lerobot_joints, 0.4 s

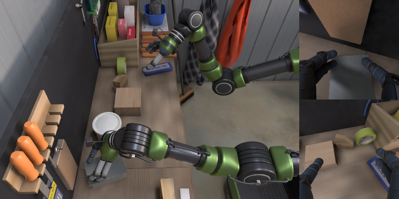R joints 12 51 102 40 -107 98, 741 -299 182, 68 -18 -71, -18 -98 8, 109, tips 0 -64 146, 12 62 147, -12 63 147. L joints -6 70 41 22 -67 92, 934 142 77, 62 26 -74, 25 -96 -13, 50, tips 0 35 146, 12 -33 146, -12 -32 146. Torso joints 351. Camera 747 500 779, -1 -69 -73, -100 2 -1
{"right_j1.pos": 12.2, "right_j2.pos": 51.5, "right_j3.pos": 102.5, "right_j4.pos": 40.0, "right_j5.pos": -107.4, "right_j6.pos": 98.4, "right_grip.pos": 87, "right_thumb_x.pos": 0.0, "right_thumb_y.pos": -63.5, "right_thumb_z.pos": 146.1, "right_index_x.pos": 11.5, "right_index_y.pos": 62.5, "right_index_z.pos": 146.7, "right_middle_x.pos": -11.5, "right_middle_y.pos": 62.9, "right_middle_z.pos": 146.8, "left_j1.pos": -5.7, "left_j2.pos": 69.7, "left_j3.pos": 41.5, "left_j4.pos": 22.4, "left_j5.pos": -66.7, "left_j6.pos": 92.1, "left_grip.pos": 40, "left_thumb_x.pos": 0.0, "left_thumb_y.pos": 34.6, "left_thumb_z.pos": 145.6, "left_index_x.pos": 11.5, "left_index_y.pos": -32.7, "left_index_z.pos": 146.2, "left_middle_x.pos": -11.5, "left_middle_y.pos": -32.2, "left_middle_z.pos": 146.1, "t1.pos": 350.8}

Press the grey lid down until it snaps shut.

{"right_j1.pos": 12.2, "right_j2.pos": 51.5, "right_j3.pos": 102.6, "right_j4.pos": 40.1, "right_j5.pos": -107.5, "right_j6.pos": 98.5, "right_grip.pos": 87, "right_thumb_x.pos": 0.0, "right_thumb_y.pos": -63.8, "right_thumb_z.pos": 146.0, "right_index_x.pos": 11.5, "right_index_y.pos": 62.8, "right_index_z.pos": 146.6, "right_middle_x.pos": -11.5, "right_middle_y.pos": 62.6, "right_middle_z.pos": 146.7, "left_j1.pos": -7.8, "left_j2.pos": 60.6, "left_j3.pos": 61.9, "left_j4.pos": 19.3, "left_j5.pos": -76.8, "left_j6.pos": 98.1, "left_grip.pos": 40, "left_thumb_x.pos": 0.0, "left_thumb_y.pos": 34.9, "left_thumb_z.pos": 145.9, "left_index_x.pos": 11.5, "left_index_y.pos": -33.1, "left_index_z.pos": 146.2, "left_middle_x.pos": -11.5, "left_middle_y.pos": -31.9, "left_middle_z.pos": 146.3, "t1.pos": 351.0}
